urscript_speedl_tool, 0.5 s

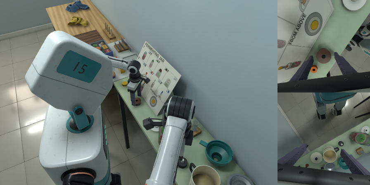R 90 677 365, 0 100 0, 22 0 98, 128. L -56 1001 966, 0 100 0, -40 0 -91, 78. Base. Camera 1035, -3 70 72, 100 4 0

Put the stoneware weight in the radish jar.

speedl(in_tool([0.000, 0.000, 0.000, 0.00, 0.00, 0.00]), a=5) # right
rq_move(0) # right
speedl(in_tool([-0.001, 0.001, 0.011, 0.00, 0.00, 0.00]), a=5) # left
rq_move(179) # left
set_base([0.000, 0.000, 0.000])
